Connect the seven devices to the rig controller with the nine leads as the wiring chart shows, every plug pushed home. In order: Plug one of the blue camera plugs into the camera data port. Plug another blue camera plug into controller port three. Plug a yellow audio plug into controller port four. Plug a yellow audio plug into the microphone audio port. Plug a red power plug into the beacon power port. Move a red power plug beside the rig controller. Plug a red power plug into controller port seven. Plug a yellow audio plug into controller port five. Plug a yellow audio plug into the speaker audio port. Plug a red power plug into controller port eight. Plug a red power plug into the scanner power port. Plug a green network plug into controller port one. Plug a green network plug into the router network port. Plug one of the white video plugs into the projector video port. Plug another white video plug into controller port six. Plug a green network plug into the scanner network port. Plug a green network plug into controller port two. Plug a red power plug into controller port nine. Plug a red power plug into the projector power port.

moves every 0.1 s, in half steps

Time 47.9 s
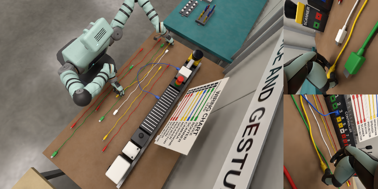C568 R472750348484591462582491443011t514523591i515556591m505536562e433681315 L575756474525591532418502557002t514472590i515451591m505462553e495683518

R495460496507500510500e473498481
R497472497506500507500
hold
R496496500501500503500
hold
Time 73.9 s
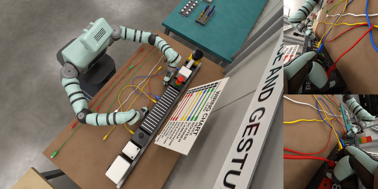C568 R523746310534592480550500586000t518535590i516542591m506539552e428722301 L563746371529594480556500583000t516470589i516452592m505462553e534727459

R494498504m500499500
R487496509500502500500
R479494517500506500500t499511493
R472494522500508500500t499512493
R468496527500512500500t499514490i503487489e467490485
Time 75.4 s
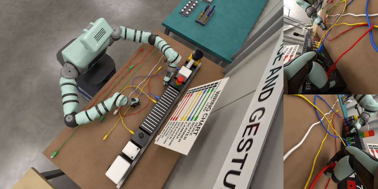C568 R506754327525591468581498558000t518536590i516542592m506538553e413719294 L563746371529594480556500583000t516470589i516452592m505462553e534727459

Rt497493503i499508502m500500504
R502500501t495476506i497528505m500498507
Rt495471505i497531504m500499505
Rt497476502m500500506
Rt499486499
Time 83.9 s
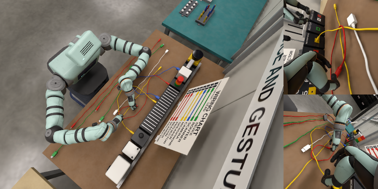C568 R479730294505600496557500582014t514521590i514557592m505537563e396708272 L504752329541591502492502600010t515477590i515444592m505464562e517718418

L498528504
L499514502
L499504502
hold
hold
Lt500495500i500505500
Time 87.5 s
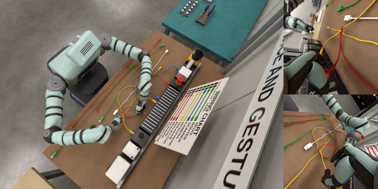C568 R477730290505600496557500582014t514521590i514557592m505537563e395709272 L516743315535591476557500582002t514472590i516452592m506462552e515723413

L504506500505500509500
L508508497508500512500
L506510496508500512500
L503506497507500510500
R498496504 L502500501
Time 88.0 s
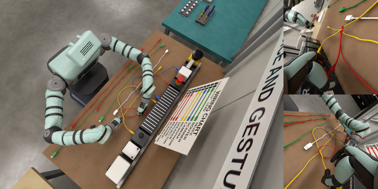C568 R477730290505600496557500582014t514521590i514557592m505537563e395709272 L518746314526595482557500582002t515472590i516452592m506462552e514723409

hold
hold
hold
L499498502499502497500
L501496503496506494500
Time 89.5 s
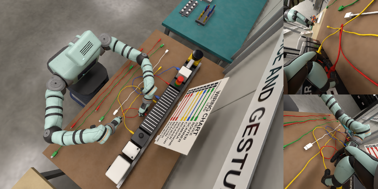C568 R477730290505600496557500582014t514521590i514557592m505537563e395709272 L520746312528594479560500580002t515471590i515452592m506462552e513723408

L512498499t503481489i504518487
L514500498t503479487i505521484
L516500499t503478486i506522482
L517498497m500500499
L516498499t501479487
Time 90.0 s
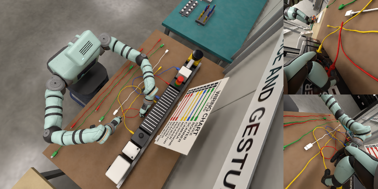C568 R476729290505600496557500582014t514521590i514557592m505537563e395709272 L521746311528594479560500580000t518469589i515451592m506462553e512723406

Lt500479486i505523482
hold
hold
L502496505t501484490i504519487
L495494506t500494497i501507496
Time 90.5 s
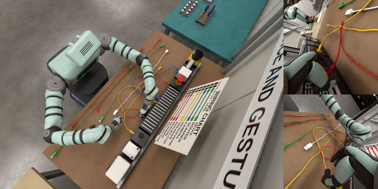C568 R477730290505600496557500582014t514521590i514557592m505537563e395709272 L522746311528594479560500580000t517469589i515451592m506462552e512723406

Lt500501500i500501500
Rt500502500i500498499 L498494505t500501500i500499500
R498496504499502497500t500504499i501496498m500500499 L492484507500498500500t500502500i500499500
R497496503499504497500t500502500i500499500m500499500 L487472514500496500500t500502500i500499499
R495496502498508499500t501504499i501496499m500500499 L486460526500492500500t500505500i500495499m500500502
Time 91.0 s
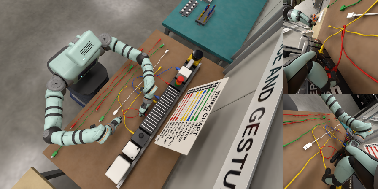C568 R477730290506600496559500581010t514524590i515555591m505536562e394709272 L520742313529594480557500582004t517472589i515448592m506462552e513722408

R494498499496516500500t500500501i500501501m500500501 L492454542500484500500t499504500m500501505
R486500492492528498500t500499500 L507460571498470499500t498503501i499497500
R479502488490538498500 L525472599499460497500m500500505
R475504487490544498500t500499500 L534480614501454498500m500500505
R473504483488548497500 L538484619502450501500t499501500
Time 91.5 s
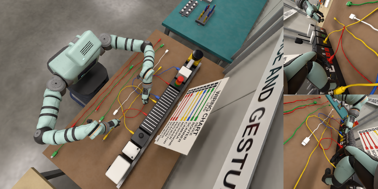C568 R472731286504599486582505557010t514523590i515556592m505536563e384707271 L525734337536593490527500596010t515476590i514444592m506463560e519716429

R473504481488548497500 L540490619502450501500t499501500m500501503
R475504482488548497500 L541496618501450498500
R475502482488548497500 L541500618501450498500
R475502482488548497500 L539500617502450501500
R475504482488548497500 L539500617502450501500
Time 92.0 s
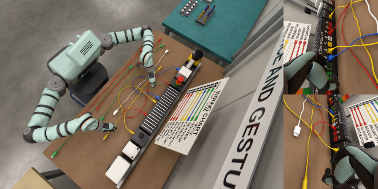C568 R465733280498597474599506514010t514523590i515556592m505536563e373703271 L537734369537593507480501598010t514477590i514444592m506464562e517709458

R475506482488546497500 L539500617501450498500
R475506482488546497500 L539502612501450498500
R477510483488546497500 L538508605503450499500
R482518487490544498500 L532518589503452499500
R485526489490542498500 L525526575501456498500
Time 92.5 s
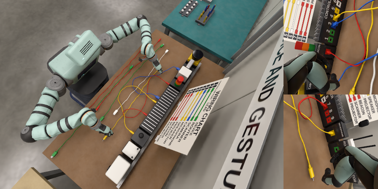C568 R459737276488594467596502471010t514523590i515556592m505536563e371701272 L546737397532592523439502579010t514477590i514444592m506464562e508704478

R485530489489542499500 L524530568501456498500
R487530490490540498500 L524528564503458499500
R490524493492532498500 L519522550503466499500
R491516496494522499500 L512516536501476498500
R495506498496512498500 L504508520501488498500
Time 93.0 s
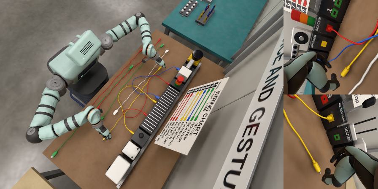C568 R456744273479591465583498444010t514523590i515556592m505536563e377703271 L551744410524592532418502557010t514477590i514444592m506464562e505703483

hold
hold
L497496501500500500500
R497498501 L497498501
R499508502499500502500 L496508498500506500500
R499520502501500503500 L494518495500512500500
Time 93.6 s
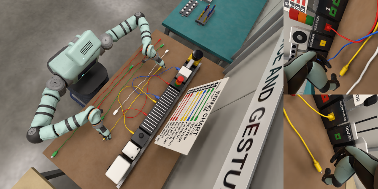C568 R456746273479591465583498444010t514523590i515556592m505536563e377703271 L551746410525591532419502559010t514477590i514444592m506464562e504703483

R499532502 L494530495500514500500
R498538504 L494536495500514500500
R498534504e513512500 L496534498500510500500
R499526502e509506500 L497526501
R500516500500500500500 L497516501
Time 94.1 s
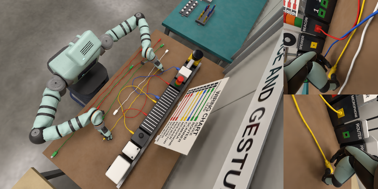C568 R457755273478591466583499444010t514523590i515556592m505536563e379706270 L550755409528591530425502566010t514477590i514444592m506464562e504705485

R497508501 L497506501
L497504501
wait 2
Li500500499
Rt500503500i500497500 Lt500498500i500503499
Rt500505500i500495500 Lt500495500i500505500
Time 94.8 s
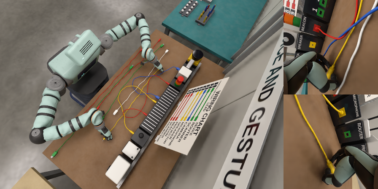C568 R457756273478591466582499443009t514525590i515555592m505536563e379706270 L550756410528591530425502566008t514476590i515446591m506464562e504705485

hold
Ri500495500 Li500505500
Ri500495500 Li500505500
Rt500497500i500499500 Lt500503500i500501500
Rt501503497i501495497m500500498 Lt501497498i501505497m500500499
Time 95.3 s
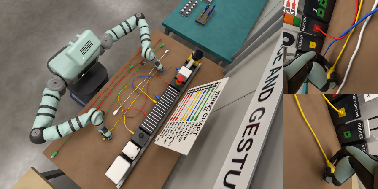C568 R457756273478591466582499443005t514526591i515550592m505536563e379706270 L550756409528591530425502566004t514474591i515450592m506464562e504705484

Rt501511494i502490494m500500497 Lt501489494i502510493m500500497
Rt502515491i503486491 Lt502485492i503514491
Rt501510496i502491495m500500497 Lt501488494i502511494m500500497
Rt501506498i501493497 Lt501491497i502509496m500500497
Ri501494498m500500497 Lt501495498i500506497
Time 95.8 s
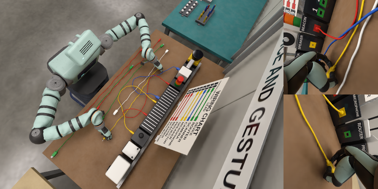C568 R457756273478591466582499443002t515528589i515549591m505537558e379706270 L550756410528591530425502566001t514471589i518452591m506464558e504705485

Lt502493497i499508496m500500497
Ri501493497m500500497 Lt502495498i500507497
Lt501494498i500506497m500500497
R499496502 L498494499500502500500
R500486504500496500500m500500498 L495484498500506500500m500499498
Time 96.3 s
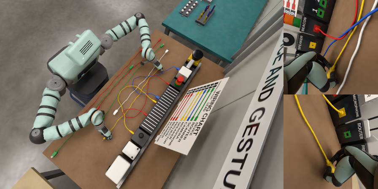C568 R457756274478591466583499444002t515528590i515549592m505537555e379706270 L550756409528591529425501567002t515472590i515452591m506464554e504705485

R505470509499488497500 L494470495500510500500
R518454524500478496500 L493454490500520500500
R535442543501468494500m500501499 L497442488500530500500
R557438559502460492500 L507438485501538498500
R571440570502454490500t501507497i502493496 L514440484501542498500t501493497i502507496m500499500
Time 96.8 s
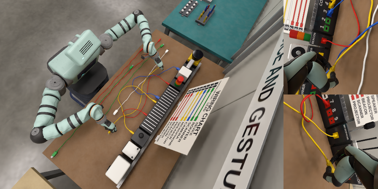C568 R467742284493592462595494469002t515528590i515549592m505537553e382703271 L551742406535591522445501584002t515472590i515452591m506463553e501702487

R580444576502452490500t501509496i502491495 L516444483500546500500t501491496i502509495
R581448579503450488500t501510495i502489493 L518450484500546500500t501490495i502510494
R581460579503450488500t502512494i502488492 L517464486498546499500t501488494i501512493
R580476576501450487500t502513493i501487491 L516480485499546497500t502487494i502513492
R580486576501450487500t502515492i501486490 L518490484501546498500t502485493i501514491
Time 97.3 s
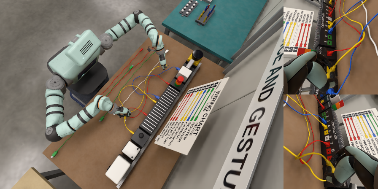C568 R491732305519592466598486515002t515529589i516548591m505538553e398705273 L556733400542591505486501599002t514471589i517452591m506462553e502701486

R581490577503450488500i503486491 L518496484501546498500
R581492577503450488500 L516498483501546498500e524514471
R581492577501452487500t503514493e572528531 L516498483501546498500
R581492577501452487500 L516496483501544498500
R579492573503450488500 L518498484501544498500
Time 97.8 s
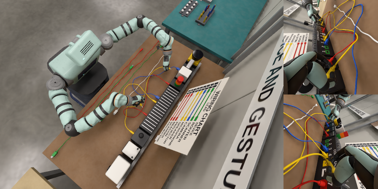C568 R512731325538590479582478553002t515529589i515548591m505538553e418712281 L561733396541591489525501597001t514471589i516452591m506462553e507705480

R569508551503452488500 L521514483500544500500
R554524527503456488500 L522526481500540500500
R535530505502466490500 L518532484501532498500
R519526493501476494500 L512528488501522498500
R505514494500488496500 L504514495501512498500
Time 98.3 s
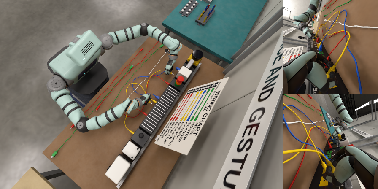C568 R527737332549587497555471578002t515529589i515548591m505538553e428723288 L567741391534591476556501583001t514471589i516452591m506462553e514713469

Lt503490495i501511493m500500499
Rt502513494i503487492 Lt502495498i500507496
Rt501508497i502491495m500501499
Rt501505498i501494496
Li501506497
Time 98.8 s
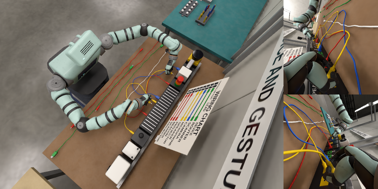C568 R527737332550587498555471578003t515528590i515548591m505538552e428724288 L567741391535591476557500582003t515472590i515452591m506462552e515713468

R496498498 L497496497
hold
hold
hold
R499508497503496503500 L499502497502502501500
R502522496504494506500 L500508496505504504500
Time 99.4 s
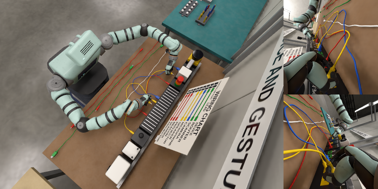C568 R526737331549587498555471579003t515528590i515548591m505539552e428724288 L567741391535591476557500582003t515472590i515452592m506462552e515714467

R504534495506492507500 L503516493506506507500
R506534496507492510500 L506518492506508507500
R506522496506494507500 L506510492504506506500
R505508494503498503500t501508497i502492495 L505502494
R505500494t501506498i501493496 L502498495
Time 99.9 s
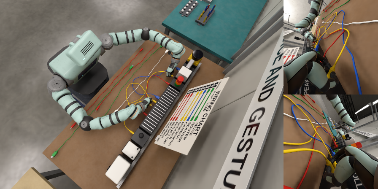C568 R529746330542590506552471580003t515528590i515548591m505539552e431729292 L569746389528594478561501579003t515472590i515452592m506462552e518716460

R504496495500500500500 L502496495
R502496495 L502496495
R502496496 L502496496
hold
hold
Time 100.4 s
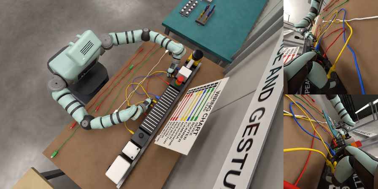C568 R530746329542590506552471581003t515528590i515548591m505539552e432728293 L571746388528593478561501579003t516472590i515452591m506462552e518716458

R498498499 Li501506496
Rt500507497 Lt500494498
Rt501510496i502490494m500499501 Lt500491496i502509494m500500501
R502498496t502516492i504485490 L502498496t500490496
R505498494t502520489i504482487 L506498496i502510494
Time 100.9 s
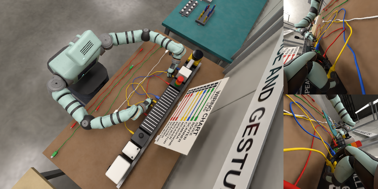C568 R531746329542590505552471581002t516528590i515548591m505538553e432728293 L571746387528593478561501579002t516472590i515452591m506462553e518716457

R506500492t503521487i505480485 L509498495t501487494i503512492
R507500490t502522486i505479483 L511500494t501485493i503514491
R505500489 L511500494t502483491i504516489
R506500487t502521487 L511498494t501481489i504518486
R511500485 L512500492t501480488i505520484
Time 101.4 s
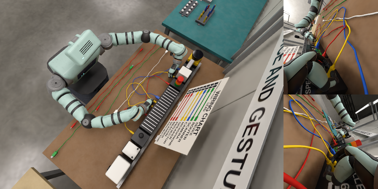C568 R532746328542590506551471581000t516530589i516549591m505538553e433729295 L573746387528593478562500579001t517470589i515452591m506462553e519717454

R513500486 L513500491t501480488i505521483
L510500492502500501500t501479486
R504500491
hold
hold
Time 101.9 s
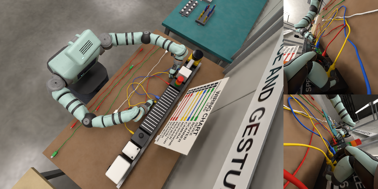C568 R533746327543590506551471581000t517530589i516549591m505538553e434729296 L574746386528594478562500579001t517470589i516451591m506462553e519717451

R500498496t500510495i502488493 L499496497t500489494i502512493
R496496498t500501500i500499500 L495496498t500501500i500501500e500508500
R496496500t500499500i500501500 L494496499i500499500
R496496500t500499500i500501500 L496496500t500501500
R491486500t500498500i500501500 L492484503500498500500t500501500i500498500
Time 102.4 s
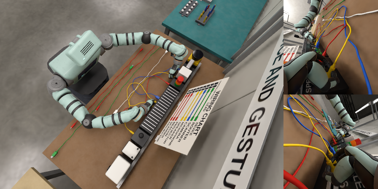C568 R533746327542590505552471580003t517528589i516551592m505538553e434728294 L574746386528594478562500579004t518472589i516450592m506462553e519717453

R480472500500502500500t500497500i500502499 L485470509500496500500t500502500i500498500
R463456499499508502500t500496500i500503499 L478456523498490499500t498505500i499494499m500501503
R446452493499512502500t499497500i499504499m500499502 L475450539498484499500t498503501i499496500m500502506
R420456479499516502500t498498501i499503501m500500505 L482456569500472500500t498502501m500502506
R400468463498518504500i499501501m500500505e417474436 L490468590501460498500m500500505
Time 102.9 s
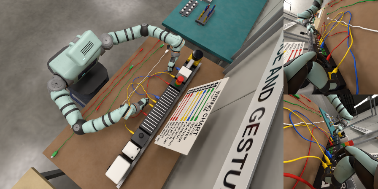C568 R518736324542591499561473575009t516524590i515555591m505537556e424723285 L570736398532593484546500589009t516476590i515445592m506464559e515712467

R397478460500514504500m500500505 L493476593501454498500m500500504
R407484464500510504500t499499501m500500504 L493484587498452499500
R419492465500510504500m500500504 L496490575498452499500
R428496469500514504500 L496496566501450498500
R432498471499522506500 L496498562501450498500
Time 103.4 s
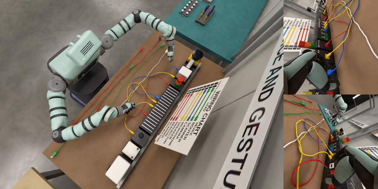C568 R496733314539592493571475566010t515523591i514555592m505537562e401718273 L569733420538592500501499600009t515476590i515445592m506464562e500702488

R433498474497532507500 L496496562499452497500
R434496476495546511500 L496496562501452498500
R436496477494560513500 L496496562500452500500
R436498475493574515500 L498496563499452497500
R438498476493584516500 L498498563501452498500
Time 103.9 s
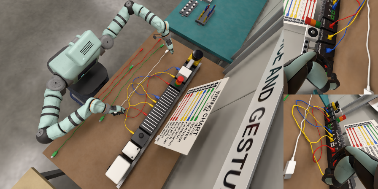C568 R479734307522594475595485527010t515523591i514555592m505537562e387707271 L569733436536592515460501592009t515476590i515445592m506464562e487692496

R439498474493586516500 L498500563501452498500e473480510
R437500474491584516500 L500502564501452498500
R436504473491576516500 L499504565501456498500
R436506473492566514500 L497508565501460498500
R446506478493550510500 L496504551501466498500
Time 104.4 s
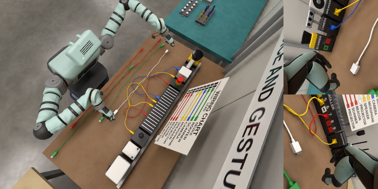C568 R460735299485592465588496452010t515523591i514555592m505537562e390693275 L569735456527591530423502564009t515476590i515445592m506464562e479685498

R461504484497532507500 L497502536501476498500
R477502492499516506500 L498500519501488498500
L498498505500496500500
hold
hold
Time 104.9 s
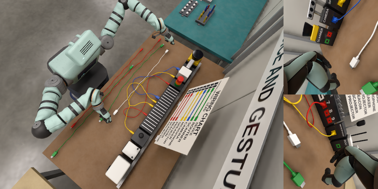C568 R456736298478591466582499443010t515523591i514555592m505537562e390690276 L569736460525591532418502557009t515476590i515445592m506464562e477683497

B499500500
B491503500
B477507501
B463511501
B455513501
